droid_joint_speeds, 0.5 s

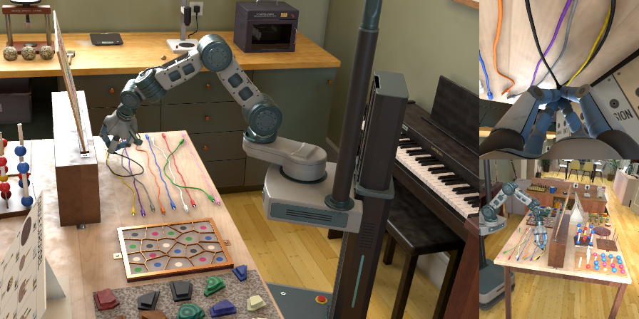R joints 17 -40 31 97 29 32 -6, 711 4 51, 40 -28 -88, 91 21 34, 0, tips 0 -8 157, 14 0 160, 0 7 156, -11 0 158. Torso joints 554. Base. Camera 37 1670 925, 12 -88 -45, -98 -17 7

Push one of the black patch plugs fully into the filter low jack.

[-0.05, 0.03, 0.12, -0.03, 0.05, -0.01, 0.19, 1.00, 0.000, -0.005, 0.004, 0.009, 0.000, 0.007, 0.000, 0.008, 0.007, -0.008, 0.000, 0.007, 0.000, 0.000, 0.000, 0.000]
